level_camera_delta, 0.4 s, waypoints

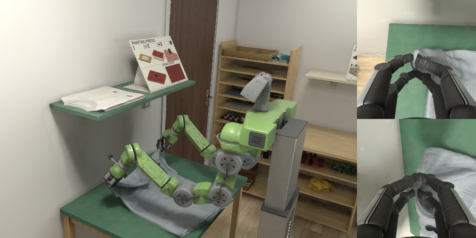R -62 893 2001, -50 82 28, 71 57 -41, 0, tips 18 -2 147, 18 7 148, -18 6 148, -18 -8 148. L -300 893 1544, -50 82 28, 50 0 87, 0, tips 16 3 147, 18 -13 148, -18 -6 147, -18 3 147. Base. Camera 1854, 2 33 94, 100 -5 0

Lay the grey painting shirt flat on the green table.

R418580524494500489501t500532477i500455463m500453461r500547462 L440581511493500487499t502468477i500546466m500543466r500456463 B500500500
